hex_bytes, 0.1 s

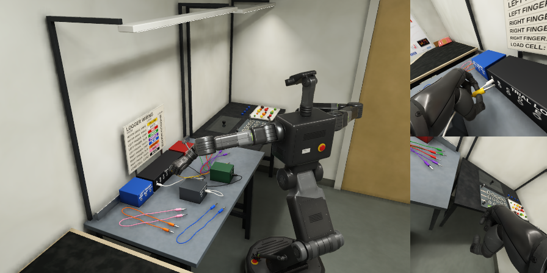R 585 947 2111, 0 100 0, -67 -1 74, 16, tips 17 25 106, 17 69 108, 6 43 74, -10 40 66, -22 39 60. L -199 1031 1659, -42 91 5, 62 24 75, 1, tips 18 -35 106, 19 -57 107, 7 -45 63, -10 -43 55, -22 -42 51. Base. Camera 1947, 0 43 90, 100 1 0

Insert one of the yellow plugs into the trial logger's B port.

800800800800800800D608008008008008008008008008008008008008008008007EA7D88E889B7B2755FFF800800800800800800800800800800800800800800800800800800
